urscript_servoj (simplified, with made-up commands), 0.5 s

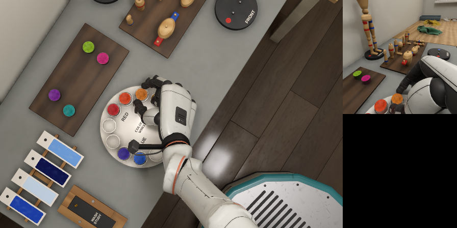R joints -1 40 119 59 -41 39, 711 -62 38, 57 18 -80, 34 -94 3, 13, tips 22 42 177, 22 91 179, 10 62 94, -14 59 84, -31 57 76. Torso joints 523. Base. Camera 559 -19 1357, 5 -4 -100, -72 -70 0
servoj([-0.0208, 0.6931, 2.0726, 1.0383, -0.7076, 0.6868])
rq_move(230)
set_thumb([0.022, 0.042, 0.177])
set_index([0.022, 0.091, 0.179])
set_middle([0.010, 0.062, 0.094])
set_ring([-0.014, 0.059, 0.084])
set_little([-0.031, 0.057, 0.076])
set_torso([0.523])
set_base([0.000, 0.000, 0.0000])

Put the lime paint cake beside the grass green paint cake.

servoj([-0.0223, 0.6456, 2.0845, 1.0790, -0.6836, 0.6291])
rq_move(215)
set_thumb([0.021, 0.037, 0.177])
set_index([0.022, 0.097, 0.179])
set_middle([0.009, 0.063, 0.099])
set_ring([-0.014, 0.059, 0.086])
set_little([-0.031, 0.057, 0.077])
